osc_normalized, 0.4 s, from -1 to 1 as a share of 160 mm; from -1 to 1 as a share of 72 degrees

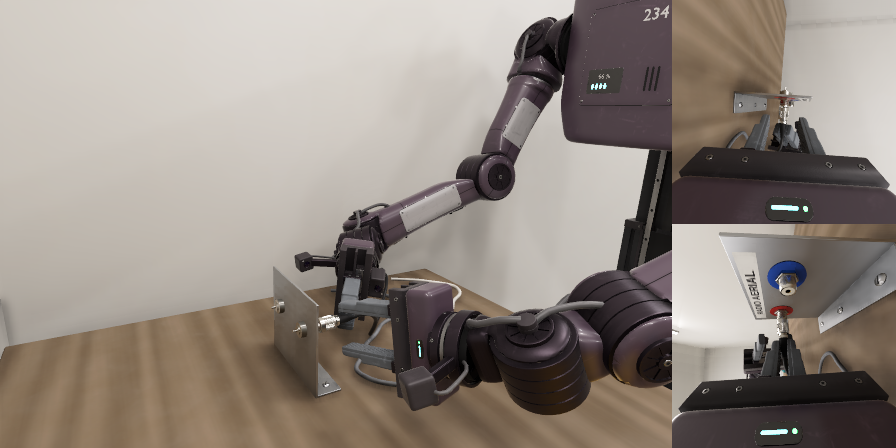R 640 39 877, 51 85 -12, 1 -14 -99, 10. L 656 92 886, 40 -89 -22, 2 -24 97, 40. Camera 861 511 1133, -38 -89 -25, -92 39 2

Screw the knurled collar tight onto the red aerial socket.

[0.018, -0.006, -0.002, 0.000, 0.000, 0.000, 1.00, 0.066, -0.121, -0.042, -0.092, -0.010, -0.002, 0.45]
